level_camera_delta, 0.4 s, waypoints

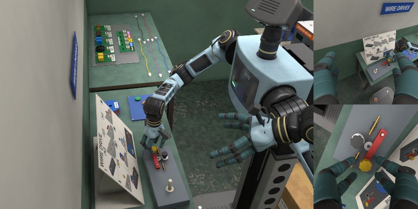R 0 959 908, 0 100 -2, -72 -2 -70, 38, tips 18 -27 131, 19 28 131, -19 27 131, -19 -27 131. L 174 546 544, -81 51 30, 29 -10 95, 112, tips 19 66 131, 19 -66 131, -19 -66 131, -19 66 131. Base. Camera 1056, 1 62 78, 100 -1 0

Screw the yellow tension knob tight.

R492498499509377526499t500500500i500500500m500500500r500500500 L500500500500500500500 B500500500
